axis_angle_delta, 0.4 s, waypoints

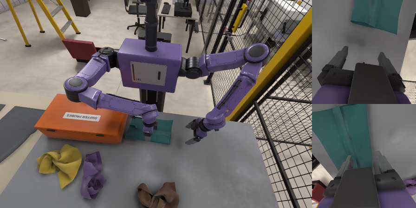R 378 47 906, 0 0 -100, 100 -1 0, 71. L 350 275 904, 0 -42 -91, -100 1 0, 94. Base. Camera 754 105 1657, -62 -5 -78, -13 99 4

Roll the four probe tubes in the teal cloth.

right position: 0.1 0.0 -3.6; rotation: 0.62 0.78 -0.05 0.2
left position: 0.0 0.0 0.0; gripper: 9.4
